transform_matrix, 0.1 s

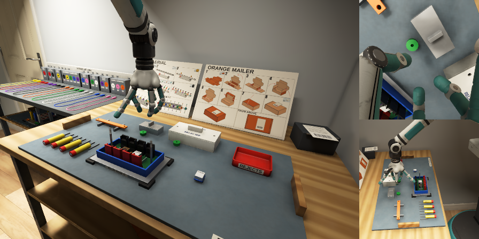R 725 2 118, 3 -1 -100, -18 -98 1, 43, tips 0 -30 146, 110 -36 132, 18 24 146, -18 24 146, -112 -36 130. Base. Camera 166 -254 338, 90 21 -38, 25 -97 5
matrix: 0.983 -0.180 0.026 0.725 -0.180 -0.984 -0.012 0.002 0.028 0.007 -1.000 0.118; gripper: 0.043; thumb: 0.000 -0.030 0.146; index: 0.110 -0.036 0.132; middle: 0.018 0.024 0.146; ring: -0.018 0.024 0.146; little: -0.112 -0.036 0.130
base: 0.000 0.000 0.000

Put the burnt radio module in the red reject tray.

matrix: 0.987 -0.155 0.042 0.672 -0.154 -0.988 -0.023 -0.001 0.045 0.016 -0.999 0.139; gripper: 0.044; index: 0.113 -0.037 0.129; little: -0.114 -0.037 0.128
